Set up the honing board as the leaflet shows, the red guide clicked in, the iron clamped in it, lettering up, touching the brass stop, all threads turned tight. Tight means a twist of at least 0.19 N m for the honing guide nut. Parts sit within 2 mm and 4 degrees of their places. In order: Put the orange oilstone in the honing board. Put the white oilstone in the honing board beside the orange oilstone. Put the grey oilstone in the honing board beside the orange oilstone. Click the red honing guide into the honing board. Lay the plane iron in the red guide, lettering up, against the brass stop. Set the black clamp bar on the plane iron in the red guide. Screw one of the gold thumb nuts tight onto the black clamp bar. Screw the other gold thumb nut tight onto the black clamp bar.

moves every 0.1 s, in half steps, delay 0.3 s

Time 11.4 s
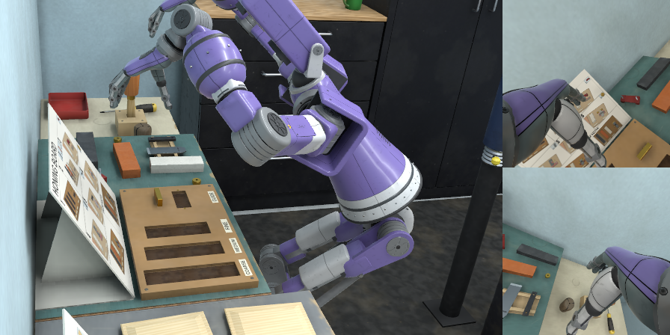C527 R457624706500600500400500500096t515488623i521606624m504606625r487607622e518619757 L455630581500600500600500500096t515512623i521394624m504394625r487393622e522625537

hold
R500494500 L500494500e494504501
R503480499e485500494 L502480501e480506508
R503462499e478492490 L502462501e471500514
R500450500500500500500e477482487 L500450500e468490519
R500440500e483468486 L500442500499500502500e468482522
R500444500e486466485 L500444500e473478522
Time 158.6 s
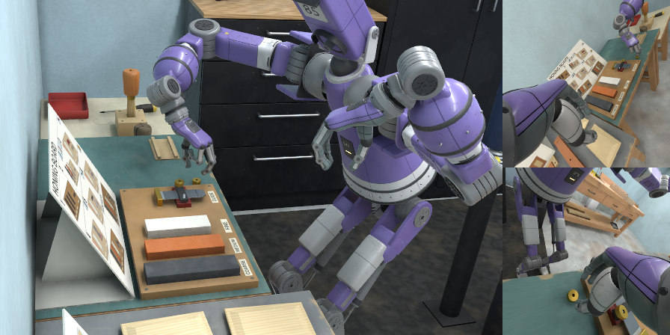C527 R486692628500600500592500462038t515520624i524573625m506574625r490540566e481624700 L558620507500600500595500470030t515476624i521431626m504431625r488430622e624626516

hold
hold
hold
R501512498t500502500i500499500m500499500
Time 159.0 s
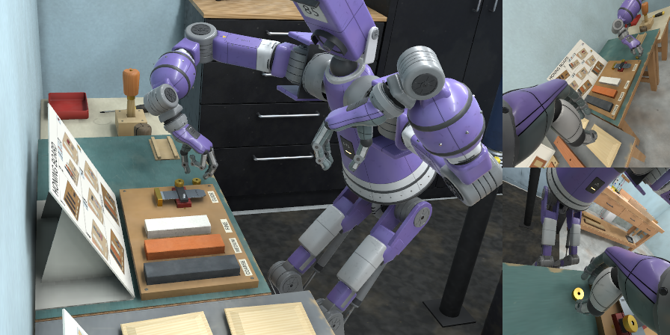C527 R486696628500600500597500477038t515520624i524573625m506574625r490540566e480626697 L558620507500600500595500470030t515476624i521431626m504431625r488430622e624626516

R501524498498500499500t501511498i499495499m500495498r500500499
R501530498t500503500i500499500m500499500r500500501
R500528500t501511498i499495499m500495499r500500499
R500518500t500495501i500501501m500501501r500500501
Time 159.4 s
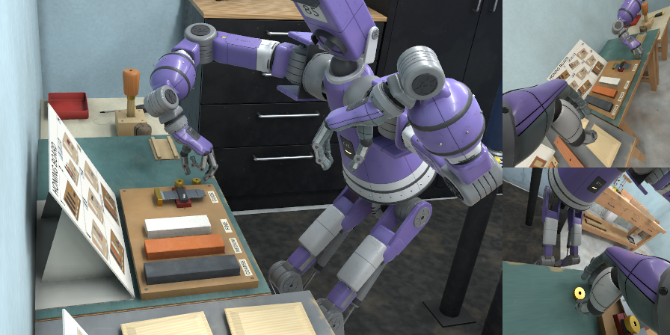C527 R486697628500600501597500477036t515522624i524573625m506573625r490540566e480626696 L558620507500600500595500470030t515476624i521431626m504431625r488430622e624626516

hold
R500500500
Rt499496501
Rt499501501i501497500m500497500
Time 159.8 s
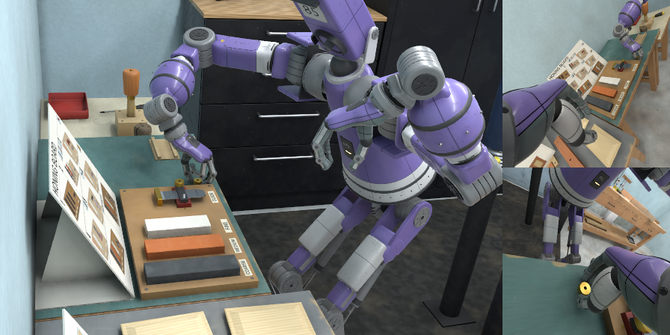C527 R486702628501600500597499477027t516527623i523569625m506570625r490540566e479629696 L558620507500600500595500470030t515476624i521431626m504431625r488430622e624626516

Rt500504500i500495500m500495500
Rt500505500i500494500m500495500
Rt500506500i500494500m500495500
Rt500505500i500494500m500495500
Rt500506500i500494500m500495500
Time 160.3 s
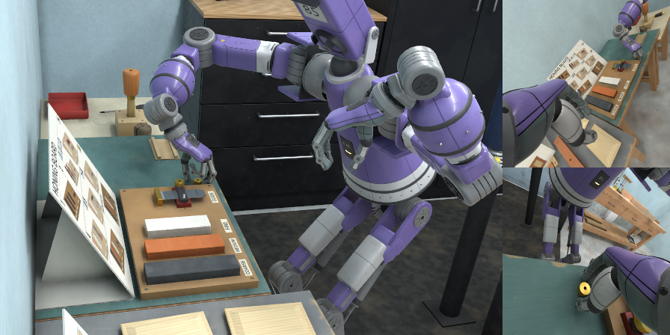C527 R486702628500600500597500477028t515524625i524567626m506568625r490540566e479629696 L558620507500600500595500470030t515476624i521431626m504431625r488430622e625626516

Rt500504500i500499500m500495500
Rt500503499i500497499m500499500
Rt500508498i499495499m500498499r500500499
Rt501512497i499493498m500496498r500500497
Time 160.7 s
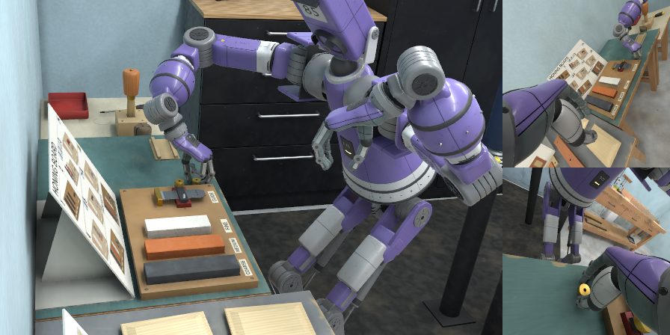C527 R486702628500600500597500477020t515527625i524562626m506563625r490540566e479629696 L558620507500600500595500470030t515476624i521431626m504431625r488430622e625626516

R500498500t501515496i499493498m500495498
R499478497m500495498r500500497
R500452493500498500500i498493498m500494498r500500497e499476497
R497422476500492500500r500500497e497462483
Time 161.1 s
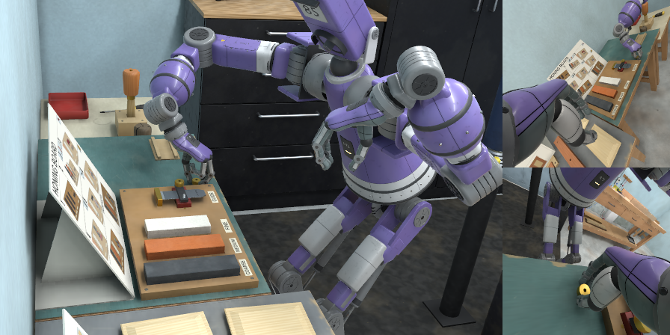C527 R486702628500600500597500477018t515528625i524560626m506561625r490540564e479629696 L558620507500600500595500470030t515476624i521431626m504431625r488430622e625626516

R493408457500486500500i498492497r500500497e493458461
R490412430500482500500e487464428
R488436412500482500500r500501497e486474403
R485466395500482500500e491490382
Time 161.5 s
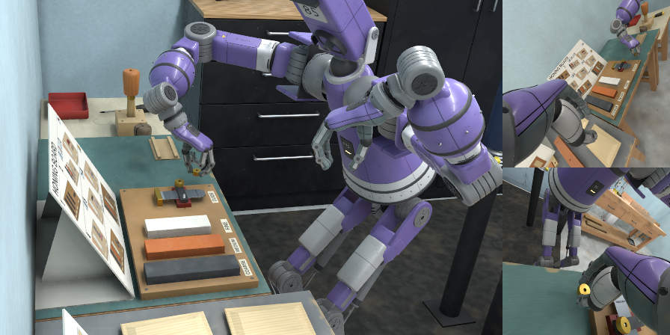C527 R486690625500600500598500480017t515529625i524561626m507562626r490540561e479625695 L558620507500600500595500470030t515476624i521431626m504431625r488430622e624626516

R483490387500482500500e498498368
R485516391500482500500r500501499
R487530406499486502500
R490538440499490502500
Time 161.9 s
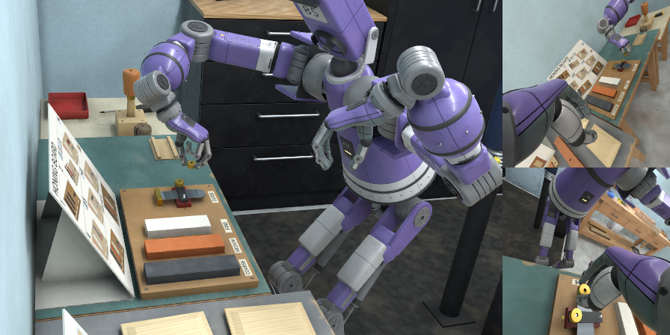C527 R483679606501600500600499493017t515529625i524560626m507561625r490541557e477619677 L558620507500600500595500470030t515476624i521431626m504431625r488430622e624626516

R496540473r500501499
R498528496
hold
hold
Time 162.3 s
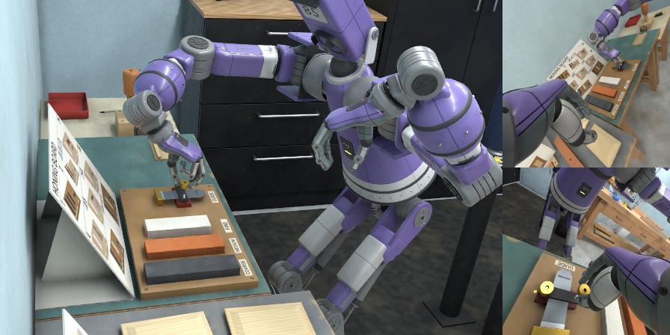C527 R481686590501600500600499502017t515529625i524560626m507561625r490542556e479625653 L558620506500600500595500470030t515476624i521431626m504431625r488430622e624626516

hold
R500504500
R501506498501498503500
R501510498
R500512500
